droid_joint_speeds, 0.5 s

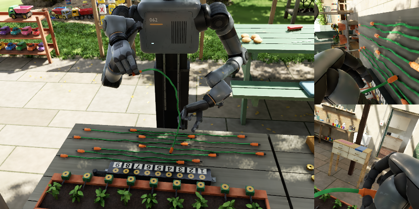R joints 28 13 -13 134 18 -93 41, 548 -80 457, 29 43 -86, 94 3 33, 1, tips 17 33 107, 25 56 108, 6 45 64, -14 43 56. L joints -23 32 -20 133 59 -51 -109, 407 102 125, 73 -25 -64, 32 95 0, 30, tips 17 -23 124, 26 -70 125, 6 -70 124, -13 -40 67. Torso joints 754. Base. Camera 1343 85 879, -82 -10 -56, -10 99 -4

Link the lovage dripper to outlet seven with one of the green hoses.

[0.00, 0.00, 0.00, 0.00, 0.00, 0.00, 0.00, 1.00, 0.000, 0.000, 0.000, 0.000, 0.000, 0.000, 0.000, 0.000, 0.000, 0.000, 0.000, 0.000, 0.08, -0.11, -0.09, -0.32, 0.35, 0.16, -0.28, 0.69, 0.000, 0.000, 0.000, 0.000, 0.000, 0.000, 0.000, 0.000, 0.000, 0.000, 0.000, 0.000, 0.001, 0.000, 0.000, 0.000]
